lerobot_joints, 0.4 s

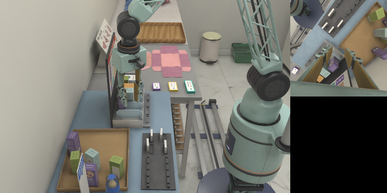R joints -5 20 120 -2 41 63, 630 46 205, 0 -2 -100, 83 55 -1, 51. Torso joints 63. Camera 556 1067 914, 1 -83 -56, -100 -1 0
{"j1.pos": -5.1, "j2.pos": 19.9, "j3.pos": 119.7, "j4.pos": -2.0, "j5.pos": 40.6, "j6.pos": 63.1, "grip.pos": 29, "t1.pos": 62.9}

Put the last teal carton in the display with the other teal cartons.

{"j1.pos": -13.6, "j2.pos": 25.0, "j3.pos": 113.0, "j4.pos": -0.2, "j5.pos": 42.2, "j6.pos": 99.6, "grip.pos": 29, "t1.pos": 62.8}
